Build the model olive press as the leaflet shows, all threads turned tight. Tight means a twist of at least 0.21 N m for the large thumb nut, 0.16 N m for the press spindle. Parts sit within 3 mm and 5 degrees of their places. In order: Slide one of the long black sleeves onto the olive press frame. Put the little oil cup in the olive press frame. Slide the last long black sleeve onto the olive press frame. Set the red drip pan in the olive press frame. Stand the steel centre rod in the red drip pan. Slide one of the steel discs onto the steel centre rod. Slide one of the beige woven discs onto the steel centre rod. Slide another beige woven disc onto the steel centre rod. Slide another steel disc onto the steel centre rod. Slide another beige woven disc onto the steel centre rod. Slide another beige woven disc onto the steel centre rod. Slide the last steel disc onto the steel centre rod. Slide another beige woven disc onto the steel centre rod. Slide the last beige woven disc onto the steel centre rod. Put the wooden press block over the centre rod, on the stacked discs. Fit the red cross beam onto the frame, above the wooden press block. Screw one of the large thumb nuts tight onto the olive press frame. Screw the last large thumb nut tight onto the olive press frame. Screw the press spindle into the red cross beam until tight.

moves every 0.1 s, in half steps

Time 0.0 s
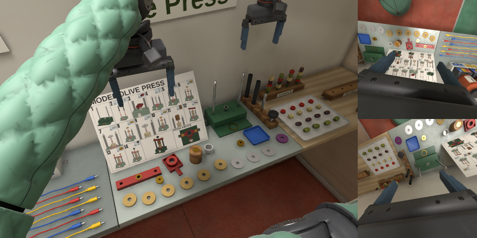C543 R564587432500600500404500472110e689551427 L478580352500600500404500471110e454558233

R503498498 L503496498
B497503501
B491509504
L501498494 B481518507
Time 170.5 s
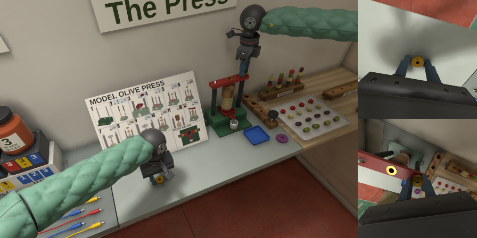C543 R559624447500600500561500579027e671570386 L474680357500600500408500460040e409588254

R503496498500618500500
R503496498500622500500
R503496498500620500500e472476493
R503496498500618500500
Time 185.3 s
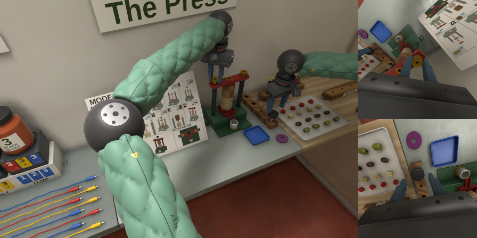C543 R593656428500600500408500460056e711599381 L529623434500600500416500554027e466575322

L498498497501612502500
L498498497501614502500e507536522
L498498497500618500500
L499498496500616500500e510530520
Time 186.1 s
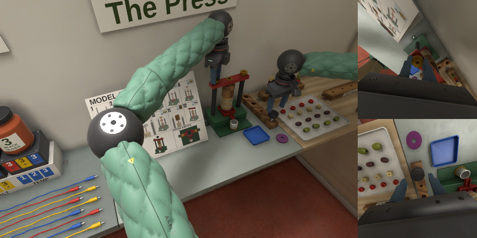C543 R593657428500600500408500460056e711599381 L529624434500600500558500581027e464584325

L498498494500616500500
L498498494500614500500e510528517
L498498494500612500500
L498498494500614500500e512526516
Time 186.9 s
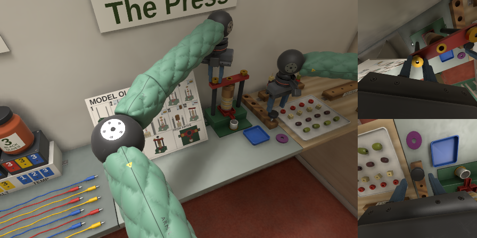C543 R593656428500600500408500460056e711599381 L529624434500600500595500470027e463590326

hold
L496498495500488500510
L496498495500470500500e516494508
L496498495500434500500e520464500
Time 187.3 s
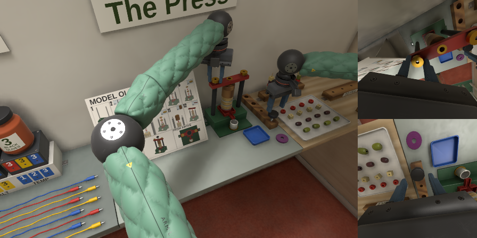C543 R593656428500600500408500460056e711599381 L528624434500600500598500478038e463589326

L499496496500404500500e523462500
L502494496500388500500e522474503
L502498499500388500500
L500496500500384500500e520488507
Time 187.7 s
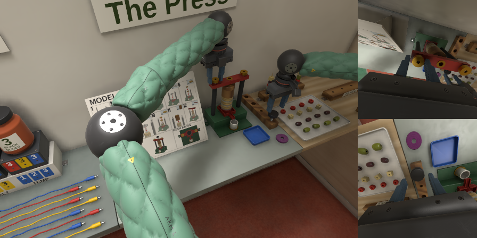C543 R593656428500600500408500460056e711599381 L528624434500600500587500550037e465581324

L498498497500386500500
L499494496501390502500e521484504
L499498496500392500500
L499496496500392500500
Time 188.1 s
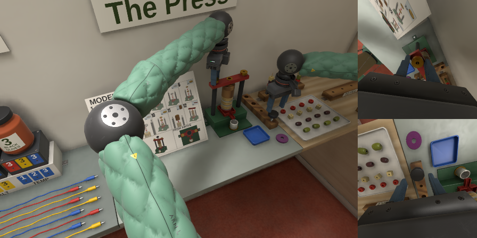C543 R593656428500600500408500460056e711599381 L528624434500600500525500597037e466576323

L499498496500388500500
L500496497500386500500
L499496498500382500500e523488507
L498496497500380500500
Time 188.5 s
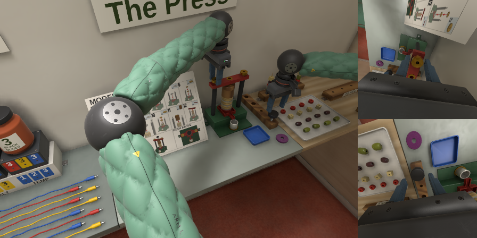C543 R593656428500600500408500460056e711599381 L528624434500600499447500584037e468573322

L499494496500380500500e525480503
L499498496502380499500
L498496497500380500500e529480505
L498498497500380500500
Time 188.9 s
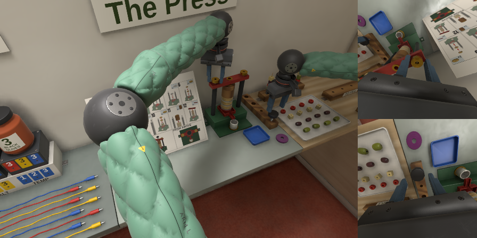C543 R593656428500600500408500460056e711599381 L528624434500600499401500515037e470566320

L500496497500380500500e532480506
L499498496500380500500
L499496496500382500500e535480506
L498496497500382500500
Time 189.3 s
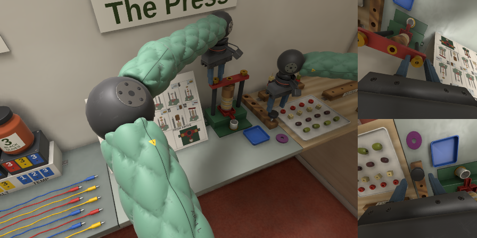C543 R593656428500600500408500460056e711599381 L528624434500600499424500435037e475559318

L500494497501378502500e539478505
L499498496500378500500e540478507
L499496496502376499500
L498496497502376499500e543482507
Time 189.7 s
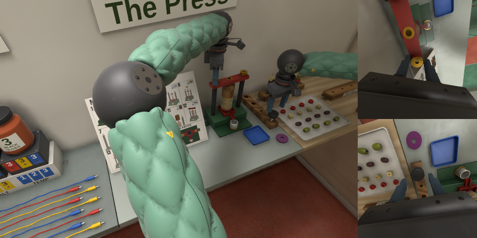C543 R593656428500600500408500460056e711599381 L528624434500600500502500400037e481551316

L498496497500398500500
L500496497500444500500
hold
L498498497
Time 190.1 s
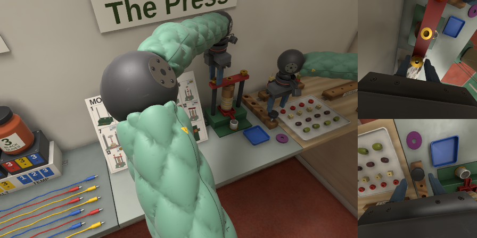C543 R593656428500600500408500460056e711599381 L529624434501600500547500412037e485547315

hold
L499496496501504502482
L500496497501510502500
L500496497500534500500e473556531
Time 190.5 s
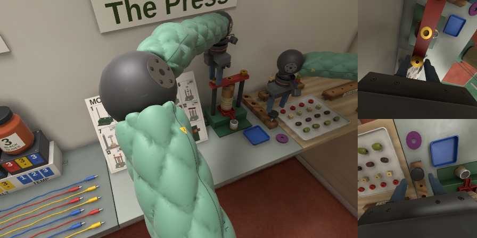C543 R593656428500600500408500460056e711599381 L528624434500600500544500410029e485547315

L499498496499574498500e446588538
L496498495499606498500
L499498496500618500500
L499498496500620500500e485556529
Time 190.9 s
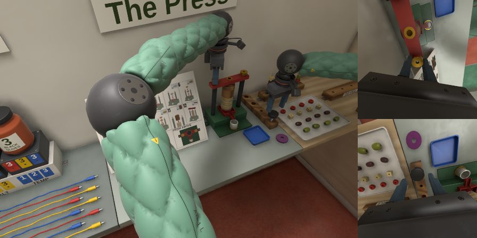C543 R593656428500600500408500460056e711599381 L528624434500600500481500402027e474559318

L499498496500622500500
L498498494499620498500e492550526
L498498494499620498500
L498498494500620500500e498548527
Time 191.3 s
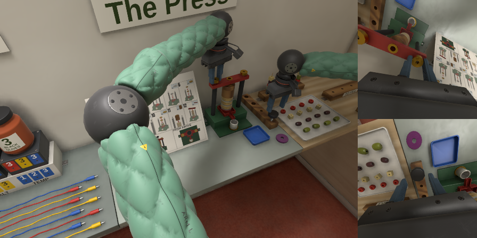C543 R593657428500600500408500460056e711599381 L528624434500600500413500451027e470567320

L498498494500620500500
L498498494498622501500e502546526
L496498495498618501500e505540524
L496498495500620500500e505538524
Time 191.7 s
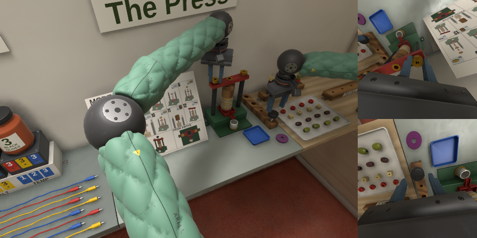C543 R593656428500600500408500460056e711599381 L529624434500600500406500534027e467573322

L496498495500614500500e509528518
L496498495500610500500
L496498495500610500490e507530520
L496498495501612502500
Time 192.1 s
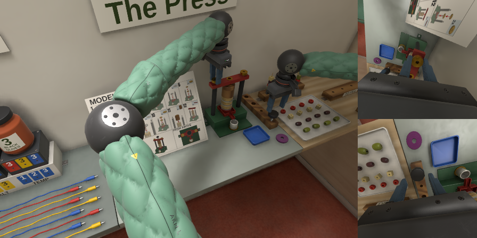C543 R593656428500600500408500460056e711599381 L529624434500600500458500591027e466577323

L496498495501616502500e507532520
L496498495501616502500
L496498495501614502500e509534521
L495498496500614500500
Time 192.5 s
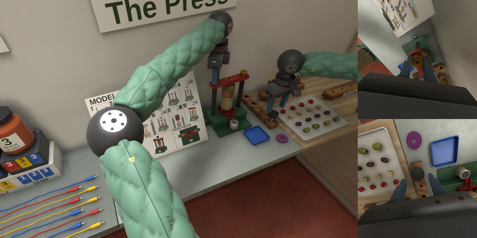C543 R593656428500600500408500460056e711599381 L529624434500600500539500592027e464582324

L495498496500614500500e510532520
L495498496501616502500
L498498497501616502500e510528517
L498498497500616500500
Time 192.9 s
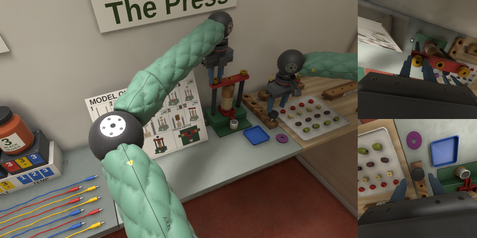C543 R593656428500600500408500460056e711599381 L529624434500600500594500535027e463586325

L498498497500614500500e512526516
L498498497500588500500
L498498497500548500500
hold
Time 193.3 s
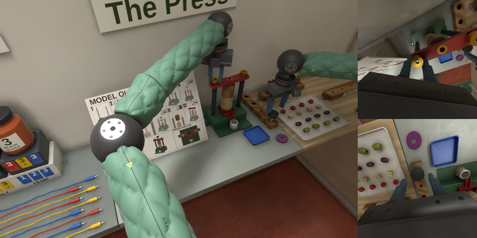C543 R593656428500600500408500460056e711599381 L529624434500600500597500475027e463589326

hold
L498498497500488500510
L498498497500470500500e516494508
L498498497500436500500e520466500
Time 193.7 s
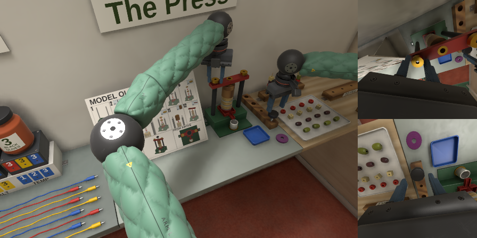C543 R593656428500600500408500460056e711599381 L528624434500600500599500483037e463588326

L499494496500406500500e522462499
L499492496500390500500
L499496496500386500500e520488507
L498498497500384500500
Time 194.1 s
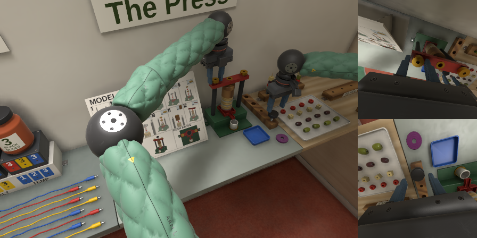C543 R593656428500600500408500460056e711599381 L528624434500600500584500554037e465580324

L499496498500384500500e522484506
L500498497500386500500
L499496496500390500500
L499496496500392500500
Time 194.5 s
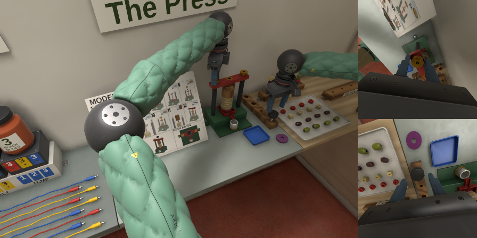C543 R593656428500600500408500460056e711599381 L528624434500600500518500598037e466575323

L498496497500390500500
L499498496500384500500e522490509
L499498496500382500500
L499494496500380500500e526480505
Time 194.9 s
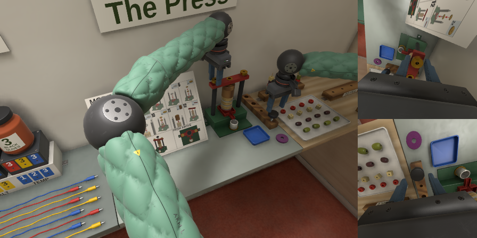C543 R593656428500600500408500460056e711599381 L528624434500600500442500581037e468571321

L499496498500380500500
L498496497500380500500e529480505
L498498497500378500500
L499496496500380500500e532480506
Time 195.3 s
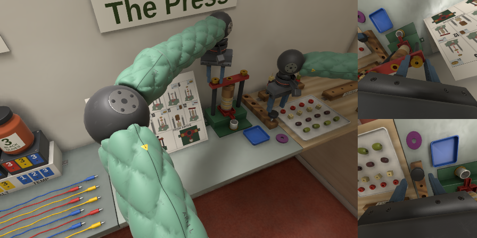C543 R593656428500600500408500460056e711599381 L528624434500600499400500509037e471565320

L500496497500380500500
L500496497501380502500e535478506
L498496497503380500500
L499496496502382499500e536478505
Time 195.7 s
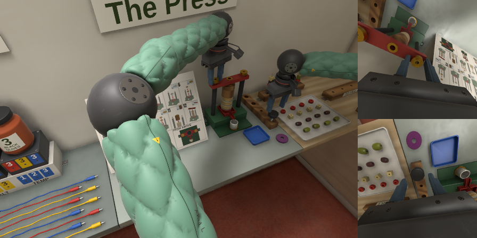C543 R593656428500600500408500460056e711599381 L528624434500600500429500430037e476557317

L499498496502382499500
L500496497500378500500e546478508
L498496497500374500500
L498496497500374500500e552478509
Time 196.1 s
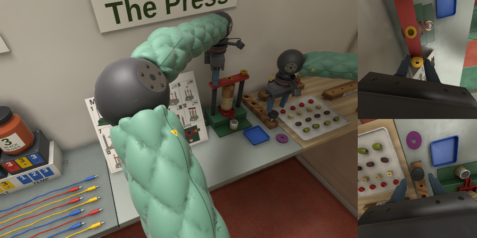C543 R593656428500600500408500460056e711599381 L528624434500600500508500400037e483549315

L498496497500402500500
L500494497500448500500
L499496496
hold
